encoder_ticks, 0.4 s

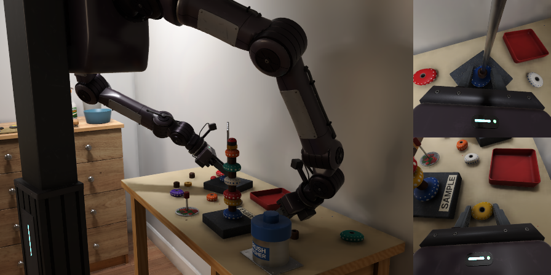R joints 42 59 -101 60 -16 47 -157, 389 -342 777, 13 72 -68, 98 -18 0, 50. L joints 26 27 -74 82 -1 -24 -136, 499 -29 821, 57 -48 -67, -65 -76 0, 40. Torso joints 862. Base. Camera -467 -968 1214, 67 72 -20, 73 -68 -2
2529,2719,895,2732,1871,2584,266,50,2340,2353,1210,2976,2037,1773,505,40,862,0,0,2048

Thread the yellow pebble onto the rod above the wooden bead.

2535,2772,915,2810,1870,2546,291,40,2330,2389,1211,3030,2041,1757,508,40,862,0,0,2048
